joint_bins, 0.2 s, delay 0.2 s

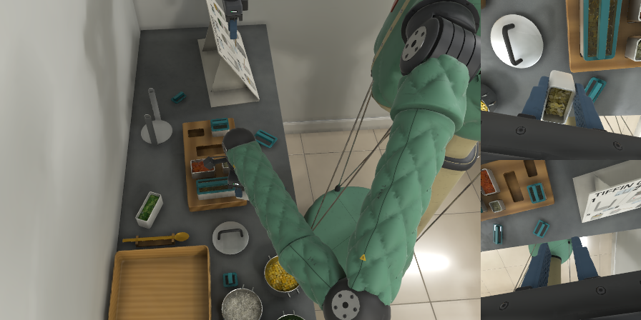R joints 108 32 -111 123 -84 73 -115, 601 -24 1201, 0 0 -100, 37 -93 0, 30. L joints 21 71 -49 131 58 -82 58, 485 362 946, 0 -1 -100, 5 -100 1, 34. Torso joints 876. Base. Camera 317 1024 2017, 14 -57 -81, -97 -24 -1

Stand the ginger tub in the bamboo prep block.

128 128 128 128 128 128 128 69 137 108 126 118 123 116 137 64 128 128 128 128
